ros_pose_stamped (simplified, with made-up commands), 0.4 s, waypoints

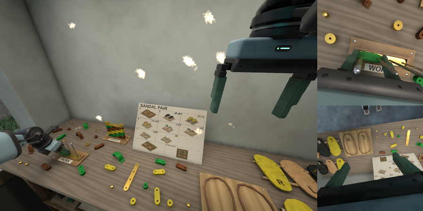R 412 -129 451, 0 0 -100, 0 100 0, 110. L 544 641 34, 39 -5 -92, -11 -99 0, 58. Base. Camera 194 15 549, 89 15 -43, 16 -99 0
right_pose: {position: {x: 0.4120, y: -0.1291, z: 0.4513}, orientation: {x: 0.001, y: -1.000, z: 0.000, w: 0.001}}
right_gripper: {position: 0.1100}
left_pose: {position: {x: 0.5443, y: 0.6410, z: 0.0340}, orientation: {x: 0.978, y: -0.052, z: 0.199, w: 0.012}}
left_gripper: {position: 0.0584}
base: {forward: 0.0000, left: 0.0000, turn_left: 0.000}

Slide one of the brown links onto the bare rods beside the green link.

right_pose: {position: {x: 0.4120, y: -0.1291, z: 0.4513}, orientation: {x: 0.000, y: -1.000, z: 0.000, w: 0.000}}
left_pose: {position: {x: 0.5444, y: 0.6409, z: 0.0338}, orientation: {x: 0.979, y: -0.052, z: 0.196, w: 0.013}}
left_gripper: {position: 0.0734}
base: {forward: 0.0001, left: -0.0003, turn_left: 0.000}
